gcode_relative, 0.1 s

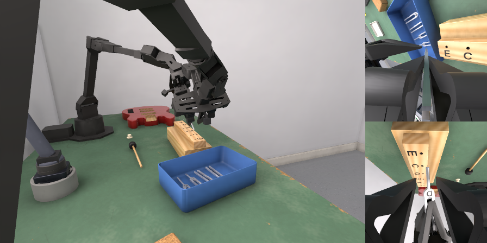R 384 -28 142, 7 71 -70, -100 4 -7, 27. L 382 12 164, 3 -65 -76, 35 71 -61, 4. Camera 152 -547 302, 34 90 -27, 93 -36 -4

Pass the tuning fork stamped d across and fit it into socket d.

T1 G91 G1 X0.0 Y-5.6 Z7.5 A-2.7 B0.1 C-0.4 S45.7
T2 G91 G1 X3.5 Y12.7 Z3.5 A2.6 B0.2 C0.2 S0.0
